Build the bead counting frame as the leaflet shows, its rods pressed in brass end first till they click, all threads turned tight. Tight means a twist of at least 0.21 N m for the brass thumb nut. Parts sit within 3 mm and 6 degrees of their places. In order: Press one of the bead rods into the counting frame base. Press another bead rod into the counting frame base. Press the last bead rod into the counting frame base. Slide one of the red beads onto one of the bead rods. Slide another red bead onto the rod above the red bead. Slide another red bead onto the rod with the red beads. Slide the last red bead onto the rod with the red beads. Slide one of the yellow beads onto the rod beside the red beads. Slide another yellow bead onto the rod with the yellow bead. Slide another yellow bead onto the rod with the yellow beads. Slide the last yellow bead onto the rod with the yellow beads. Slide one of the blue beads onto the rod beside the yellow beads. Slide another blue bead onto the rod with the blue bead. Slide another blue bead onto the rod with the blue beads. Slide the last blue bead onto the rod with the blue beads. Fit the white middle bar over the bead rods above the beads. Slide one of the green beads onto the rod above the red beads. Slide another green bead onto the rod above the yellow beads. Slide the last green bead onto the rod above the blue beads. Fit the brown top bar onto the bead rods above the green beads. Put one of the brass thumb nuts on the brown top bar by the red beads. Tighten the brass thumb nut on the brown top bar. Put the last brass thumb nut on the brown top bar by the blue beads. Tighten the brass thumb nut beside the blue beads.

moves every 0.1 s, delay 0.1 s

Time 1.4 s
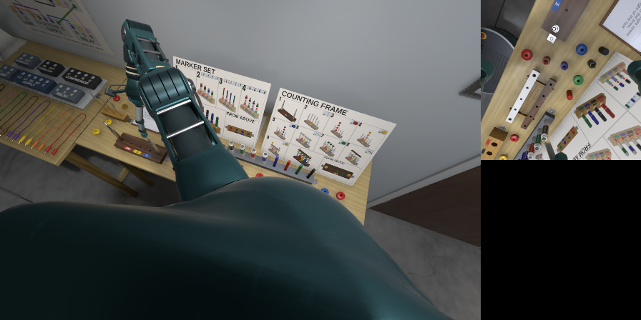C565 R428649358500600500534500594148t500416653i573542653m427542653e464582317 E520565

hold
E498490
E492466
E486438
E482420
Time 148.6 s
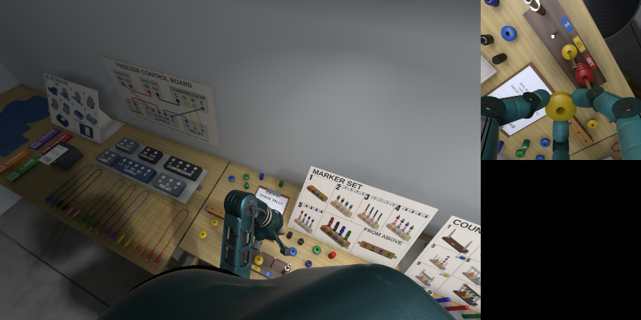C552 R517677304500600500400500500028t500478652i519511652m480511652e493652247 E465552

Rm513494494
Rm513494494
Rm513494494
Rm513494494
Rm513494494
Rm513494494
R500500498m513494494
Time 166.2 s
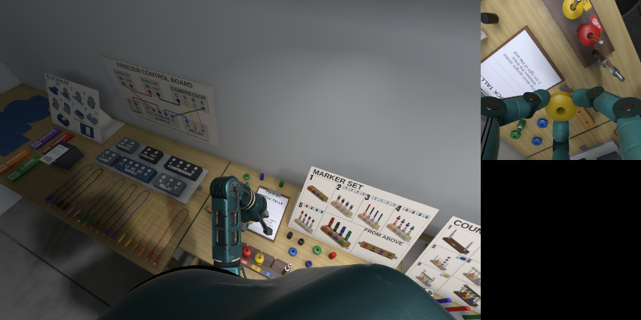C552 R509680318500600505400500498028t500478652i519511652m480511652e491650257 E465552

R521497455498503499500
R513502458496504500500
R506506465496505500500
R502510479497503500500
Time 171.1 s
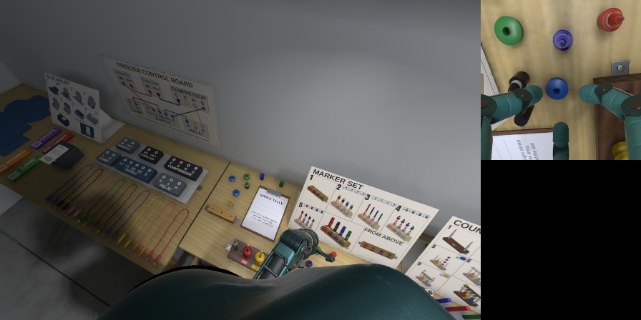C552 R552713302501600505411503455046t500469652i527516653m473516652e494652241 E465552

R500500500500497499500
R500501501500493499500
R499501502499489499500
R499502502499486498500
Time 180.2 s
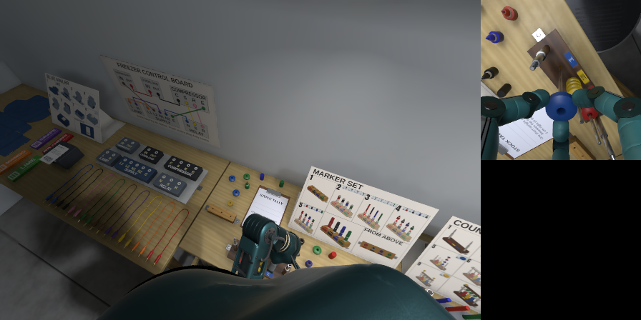C552 R528685290500600500400500502028t500478652i519511652m481511652e490652234 E465552

R500526500i490492495m511492495
R500534500i490492496m511492495
R500542500t500506498i492494497m508494496
R500542500t500502499i497498499m503498499
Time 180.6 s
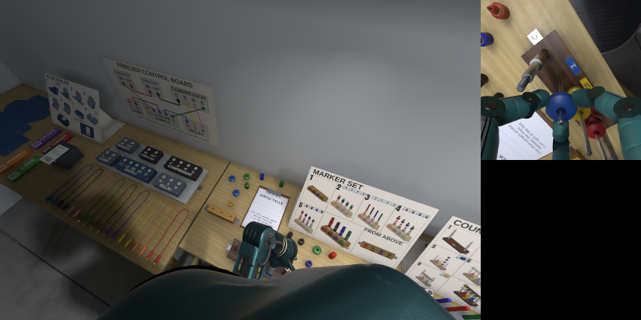C552 R528698290500600499400500502028t500478652i520511652m481511652e489652230 E465552

R499537500t500499500i500500499m499500500
R499526500t500499500i501501500m499501500
R500516500t500498500i502501500m499501500
R500507500t500498500i502501500m498501500
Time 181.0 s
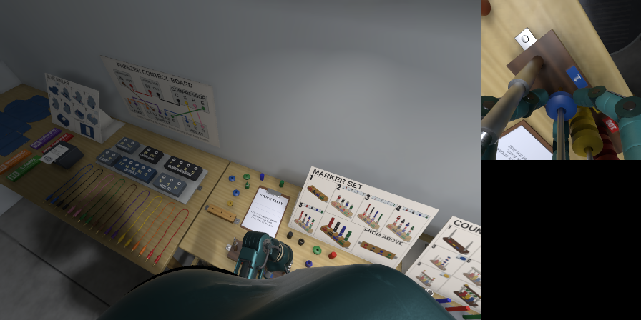C552 R528713290500600499400500502032t500476652i521512652m479512652e488652229 E465552

R500502499t500495500i504502500m495503500
Rt500495500i504502500
Ri504502500
hold
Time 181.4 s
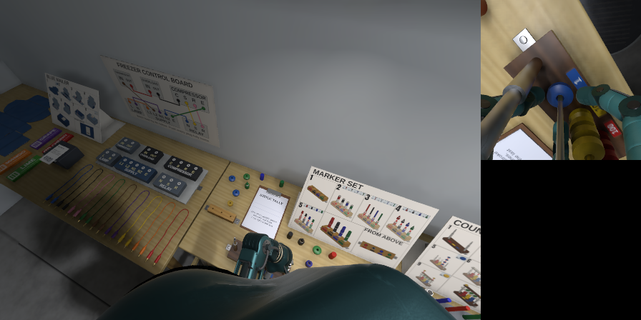C552 R528713290500600500400500502041t500471652i525514652m475515652e488652229 E465552

hold
R500492500t500499500
R500481500
R500465500
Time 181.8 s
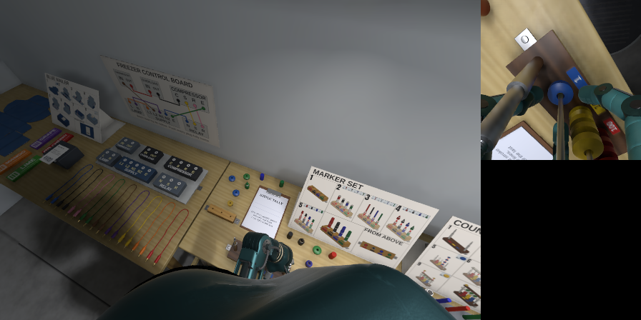C552 R528711290500600500400500502044t500470652i526515652m474515652e488651229 E465552

R500452501
R500444501
R500444501
R499453502
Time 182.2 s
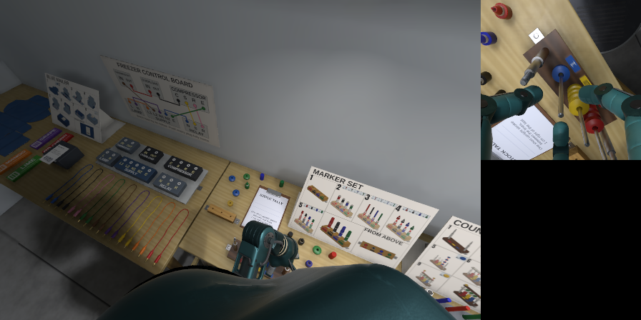C552 R528690290500600500400500502045t500469652i526515652m474515652e489652231 E465552

R498466507499497500500
R493480523499491500500
R487492540500484501500
R482502553500479501500
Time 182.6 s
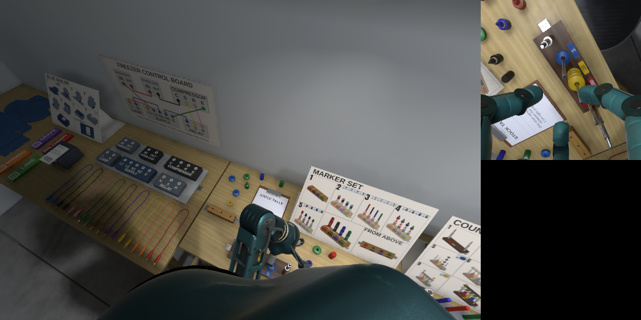C552 R526677297500600500400500493045t500469652i526515652m474515652e492652240 E465552

R479509560500476501500
R477515560500475500500
R476519559500475500500
R475520558501475501500
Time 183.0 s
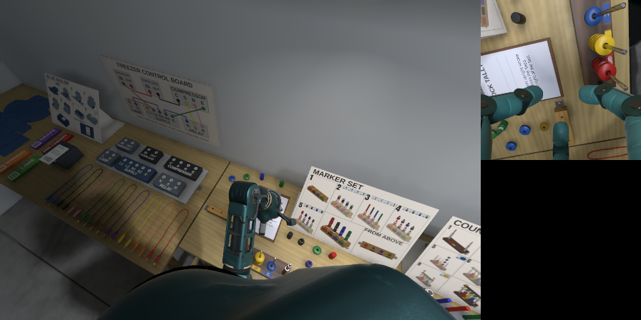C552 R517682322500600498409500458045t500469652i526515652m474515652e494651254 E465552

R475521558502475501500
R475521557502475501500
R474521557501475500500
R474521556501476500500
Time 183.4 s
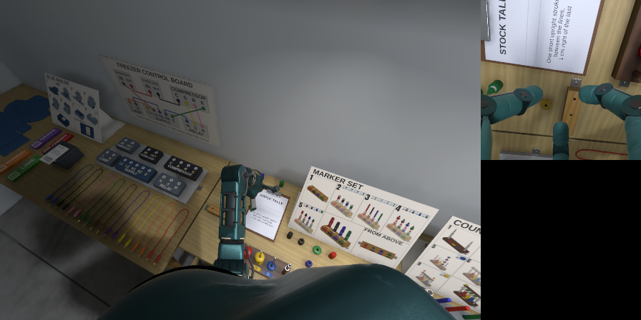C552 R505692350500600498434499425045t500469652i526515652m474515652e492645273 E465552

R475521554502477501500
R478518545502480501500
R483516534502484500500
R490514521502490500500
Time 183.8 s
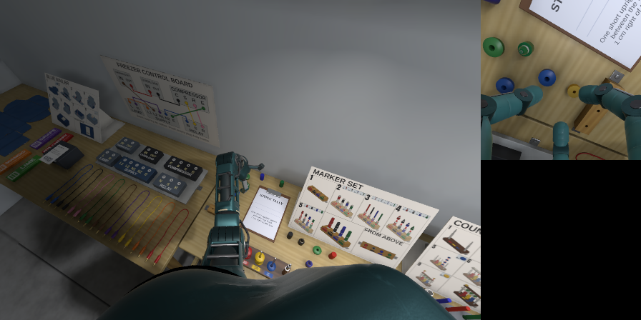C552 R496699368500600498457498410045t500469652i526515652m474515652e491638285 E465552

R495512510
R499507503502499501500
hold
R501501499
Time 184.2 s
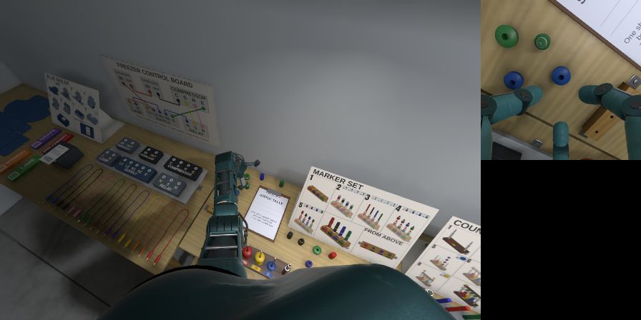C552 R494703372500600500463500407045t500469652i526515652m474515652e490634291 E465552

hold
hold
hold
R500502500
R500509500e500508501
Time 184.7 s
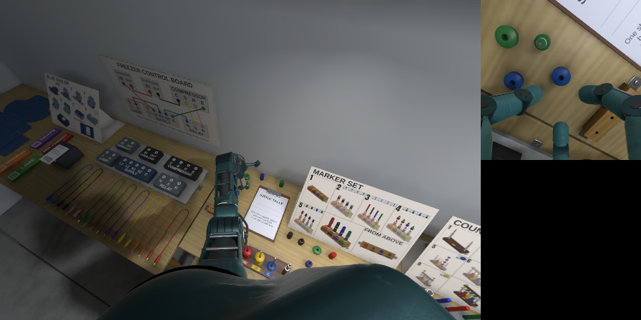C552 R494704372500600500463500407045t500469652i526515652m474515652e490635291 E465552

R500517500e500517501
R500521500e500522500
R500520500e500521500
R500514500e500517500
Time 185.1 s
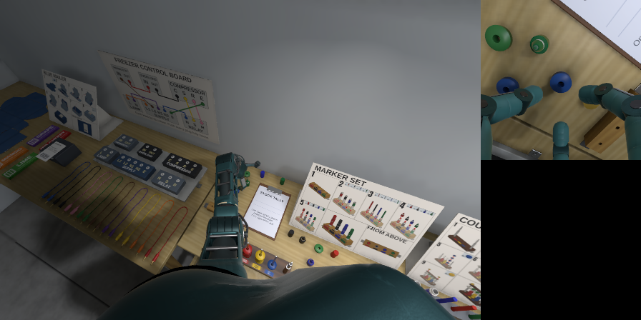C552 R494704372500600500463500407045t500469652i526515652m474515652e490635291 E465552

R500506500e500509500
hold
hold
R500507499
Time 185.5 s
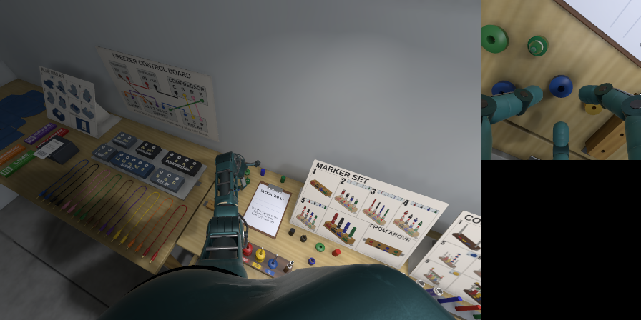C552 R494703372500600500463500407045t500469652i526515652m474515652e490635291 E465552

R500515500
R500523500499500499500
R500525500
R500521500
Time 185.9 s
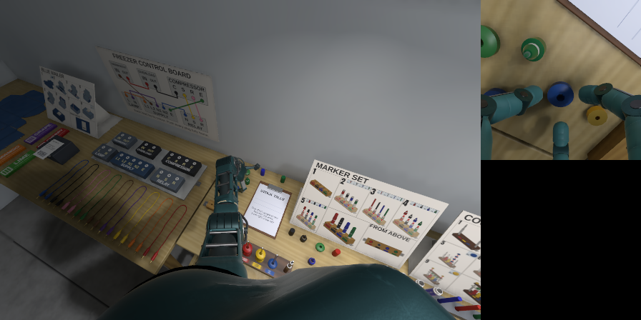C552 R494712372501600499463499407045t500469652i526515652m474515652e490632294 E465552

R500514500t500502500i498499500m502499500
Rt500507500i493496500m507496500
R500502499t500511500i490494500m510494500
Rt500506500i496498500m504498500
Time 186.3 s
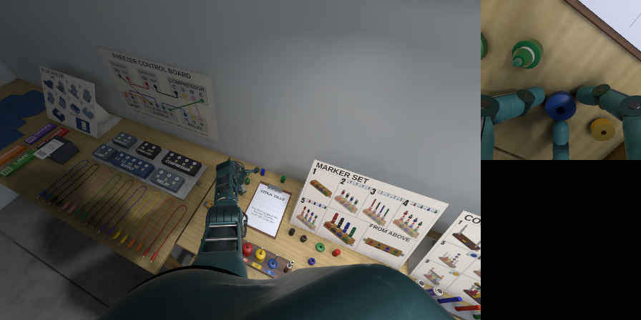C552 R494715372501600499463500407032t500475652i521512652m479512653e490630296 E465552

Rt500503499i496497498m505497498
Rt500506497i492495496m509495495
Rt500509496i488493494m513493493
R500499500i489494495m512493494
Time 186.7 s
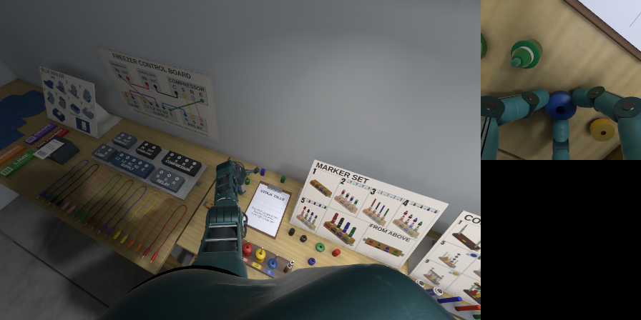C552 R494716372501600499463500407029t500477652i520511652m481511652e490630296 E465552

R500491500m511494495
R500482500
R502473497500502500500
R504467490500505500500
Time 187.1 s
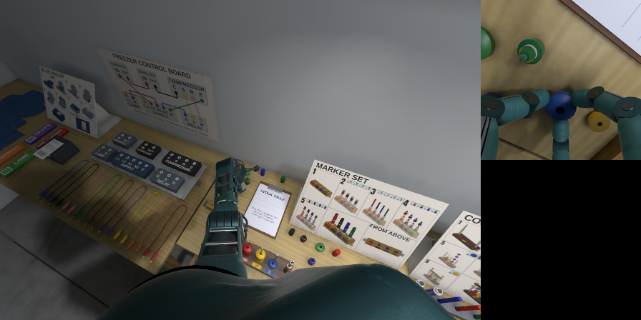C552 R495709372501600500462500407028t500477652i519511651m481511652e490634292 E465552

R511467475500511500500
R519470461500517500500
R525471452499521500500
R529470449499523500500
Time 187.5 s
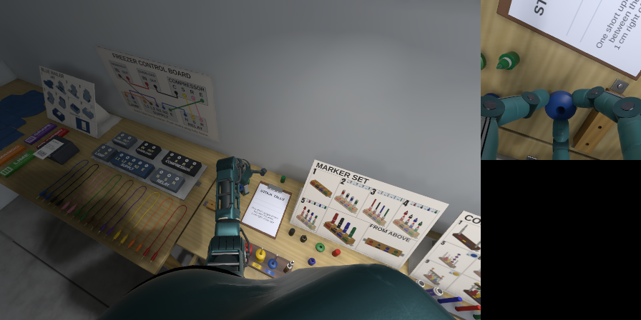C552 R500696360500600500446501416028t500477652i519511651m481511652e491641281 E465552

R529470447499524500500
R529470446500524500500
R528470446500524499500
R528470446499524499500
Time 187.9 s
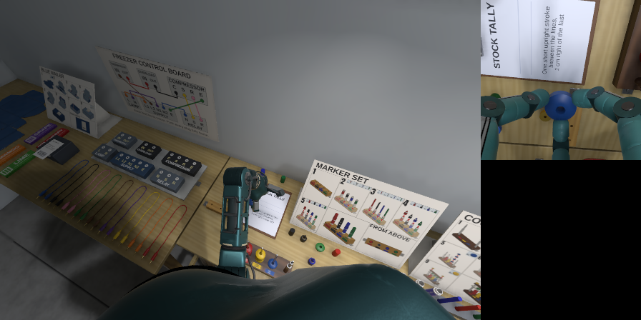C552 R512683337500600502420501440028t500477652i519511651m481511652e493648265 E465552

R528470445499524499500
R527472444500524499500
R524478442500525500500
R521485441499524500500
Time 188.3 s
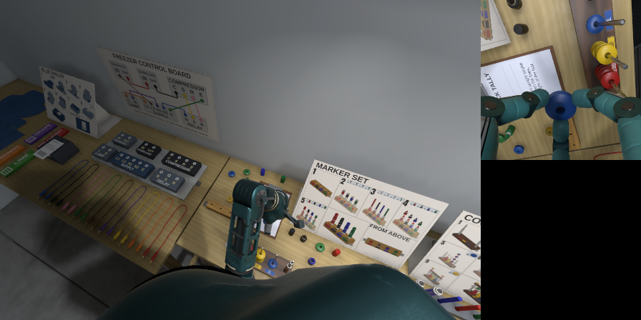C552 R523671313501600503404502471028t500477652i519511651m481511652e495651254 E465552

R514495447498521500500
R507503456497518501500
R502509473497512501500
R501512489
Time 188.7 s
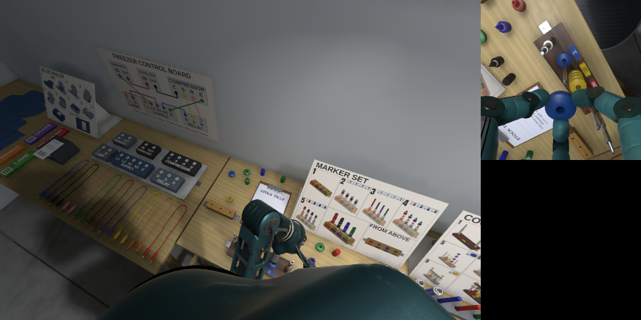C552 R528669292500600501400500499028t500477652i519511651m481511652e493652243 E465552

R500510497
hold
hold
hold
